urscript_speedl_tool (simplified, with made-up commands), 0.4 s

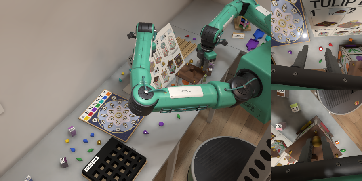R 354 973 1087, 1 100 0, 37 -1 -93, 22. L 38 914 1033, 0 100 -1, 77 1 64, 40. Base. Camera 1176, -1 73 68, 100 1 0

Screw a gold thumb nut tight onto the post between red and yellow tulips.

right: speedl(in_tool([0.016, -0.001, 0.013, 0.00, 0.00, 0.00]), a=5)
right: rq_move(255)
left: speedl(in_tool([0.000, 0.000, 0.000, 0.00, 0.00, 0.00]), a=5)
left: rq_move(162)
set_base([0.000, 0.000, 0.000])
